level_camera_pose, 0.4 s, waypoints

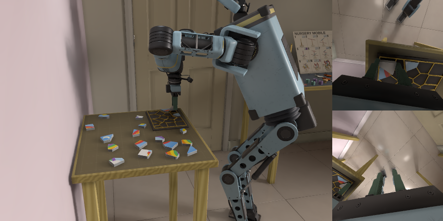R 61 390 1664, 0 100 -1, 39 1 92, 27. L 41 502 1397, 0 100 0, 11 0 -99, 44. Base. Camera 542, 0 35 94, 100 1 0
R515598666500600499539501592027 L510625599500600500511500401044 B500500500

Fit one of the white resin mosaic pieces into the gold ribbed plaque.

L510629599500600500511500401039
